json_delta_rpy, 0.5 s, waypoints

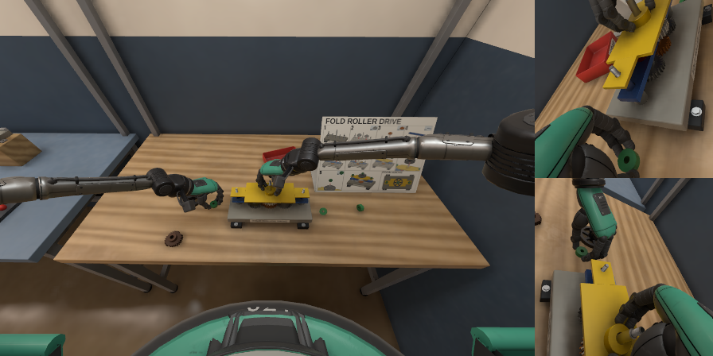R 464 -8 126, -3 1 -100, 61 79 -1, 34, tips 15 21 124, 24 70 125, 6 71 125, -10 43 56, -22 42 51. L 456 199 51, 0 1 -100, -70 72 1, 20, tips 15 -28 124, 24 -63 125, 7 -63 125, -10 -42 56, -22 -42 51. Base. Head 0 47. Camera 90 0 605, 66 0 -75, 0 -100 0

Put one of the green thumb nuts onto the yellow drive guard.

{"right": {"position": {"x": 0.2, "y": 0.0, "z": 0.5}, "grip": 0.44, "thumb": {"thumb_x": -0.1, "thumb_y": -3.0, "thumb_z": 0.0}, "index": {"index_x": 0.0, "index_y": 5.1, "index_z": 0.0}, "middle": {"middle_x": 0.2, "middle_y": 4.1, "middle_z": 0.0}, "ring": {"ring_x": 0.1, "ring_y": -4.4, "ring_z": 6.5}, "little": {"little_x": 0.8, "little_y": -1.8, "little_z": 7.1}}, "left": {"position": {"x": 0.0, "y": 0.0, "z": 0.1}, "grip": 0.05, "thumb": {"thumb_x": 3.0, "thumb_y": -18.0, "thumb_z": -5.0}, "index": {"index_x": -2.0, "index_y": 9.3, "index_z": -2.9}, "middle": {"middle_x": -0.4, "middle_y": 8.0, "middle_z": -3.1}, "ring": {"ring_x": -1.0, "ring_y": -1.0, "ring_z": 0.0}, "little": {"little_x": 0.4, "little_y": 0.2, "little_z": 0.3}}, "base": {"forward": 0.1, "left": 0.1, "turn_left": 0.0}, "head": {"pan": 0.0, "tilt": -0.1}}
